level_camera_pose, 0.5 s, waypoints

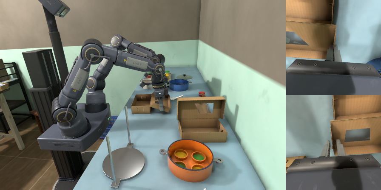R 78 412 814, 10 100 -1, 12 0 99, 18. L 102 409 1008, 9 100 -1, 12 0 99, 1. Base. Camera 457, -2 38 93, 100 6 0
R519603454510600499512500599018 L525602502509600499512500599001 B500500500

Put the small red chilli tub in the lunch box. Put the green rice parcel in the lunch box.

R519603454510599499512500599018 L525603502510599499512500599018
